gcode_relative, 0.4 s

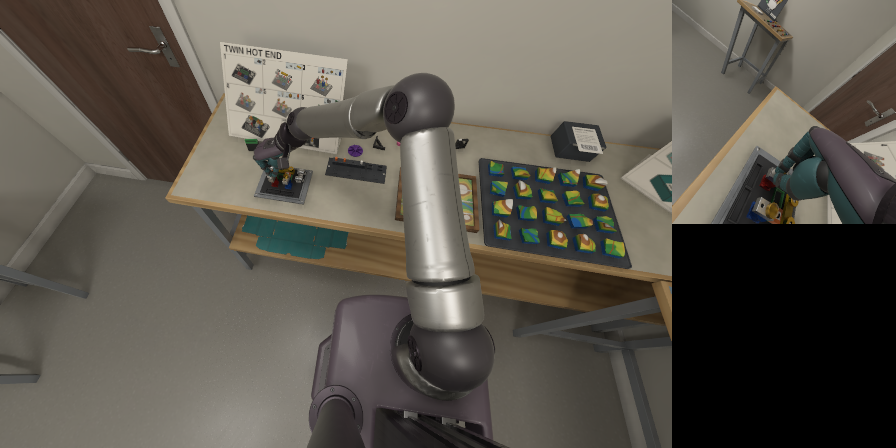R 517 440 95, 0 4 -100, 5 100 4, 0, tips 15 38 125, 17 50 125, 7 44 73, -10 40 65, -21 40 58. Base. Camera 7 165 790, 46 6 -88, 14 -99 0

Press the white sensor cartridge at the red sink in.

G91 G1 X-0.2 Y0.4 Z-9.0
